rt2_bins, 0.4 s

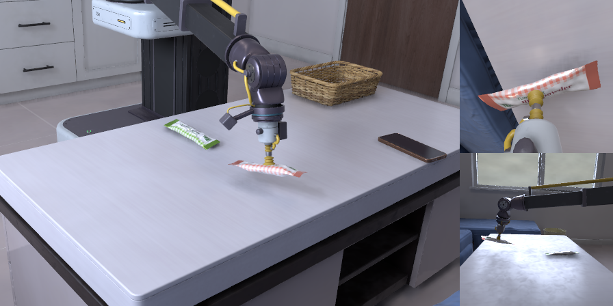R 324 966 60, 6 21 -98, 3 -98 -21, 0. Camera 1067 1657 528, -62 -68 -40, -75 66 5

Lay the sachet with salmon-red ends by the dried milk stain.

0 133 116 141 150 122 126 255
